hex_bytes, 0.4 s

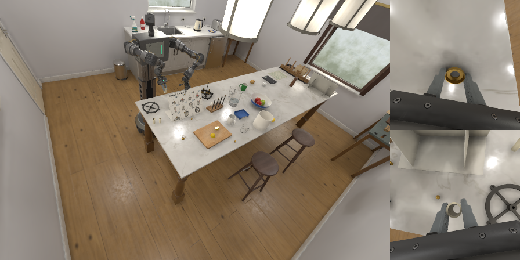R -157 1122 1567, 42 85 -31, -60 0 -80, 25. L 117 1287 1790, 25 97 -3, 14 0 99, 38. Base. Camera 1303, 12 74 66, 99 -16 0

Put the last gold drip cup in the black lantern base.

800800800800800800FF551B8496807727FE5B4BF6800800800
